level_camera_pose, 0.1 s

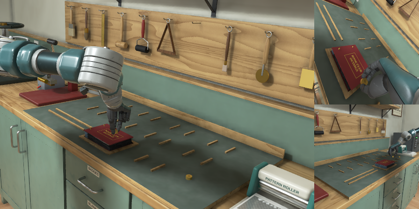R -131 503 1207, 0 100 1, 25 -1 97, 13, tips 15 30 125, 24 58 125, 6 58 125, -10 42 56, -22 42 51. Base. Camera 612, 2 31 95, 100 -6 0
R467626552500600501525499597013t500500500i500500500m500500500r500500500l500500500 B500500500

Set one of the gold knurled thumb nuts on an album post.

R456626564500600502517498599000t501514496i499493498m500493497
